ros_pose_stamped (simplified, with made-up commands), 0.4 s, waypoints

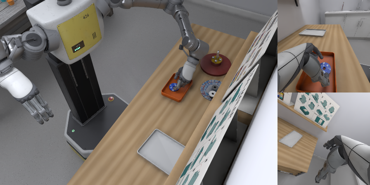R 443 -410 496, 0 0 -100, 100 0 0, 104, tips 9 -10 133, 25 112 135, 7 113 135, -11 113 131. L 498 255 42, -43 -27 -86, -58 82 3, 36, tips 13 -15 126, 16 -87 127, 7 -47 80, -11 -43 71. Base. Camera 1070 -522 1187, -46 41 -78, 73 68 -7
right_pose: {position: {x: 0.4435, y: -0.4097, z: 0.4956}, orientation: {x: -0.707, y: -0.707, z: 0.001, w: 0.001}}
right_gripper: {position: 0.1037}
right_thumb: {thumb_x: 0.0088, thumb_y: -0.0100, thumb_z: 0.1331}
right_index: {index_x: 0.0249, index_y: 0.1122, index_z: 0.1349}
right_middle: {middle_x: 0.0065, middle_y: 0.1127, middle_z: 0.1353}
right_ring: {ring_x: -0.0114, ring_y: 0.1131, ring_z: 0.1313}
left_pose: {position: {x: 0.4980, y: 0.2547, z: 0.0415}, orientation: {x: 0.295, y: -0.918, z: 0.066, w: 0.258}}
left_gripper: {position: 0.0358}
left_thumb: {thumb_x: 0.0134, thumb_y: -0.0147, thumb_z: 0.1261}
left_index: {index_x: 0.0160, index_y: -0.0869, index_z: 0.1273}
left_middle: {middle_x: 0.0071, middle_y: -0.0466, middle_z: 0.0797}
left_ring: {ring_x: -0.0105, ring_y: -0.0432, ring_z: 0.0709}
base: {forward: 0.0000, left: 0.0000, turn_left: 0.000}

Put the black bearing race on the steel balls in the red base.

right_pose: {position: {x: 0.4431, y: -0.4089, z: 0.4959}, orientation: {x: -0.707, y: -0.707, z: 0.000, w: 0.001}}
left_pose: {position: {x: 0.4968, y: 0.3336, z: 0.0627}, orientation: {x: 0.368, y: -0.880, z: 0.104, w: 0.281}}
left_gripper: {position: 0.0344}
left_thumb: {thumb_x: 0.0136, thumb_y: -0.0153, thumb_z: 0.1254}
left_index: {index_x: 0.0166, index_y: -0.0875, index_z: 0.1278}
left_middle: {middle_x: 0.0071, middle_y: -0.0467, middle_z: 0.0801}
left_ring: {ring_x: -0.0106, ring_y: -0.0439, ring_z: 0.0702}
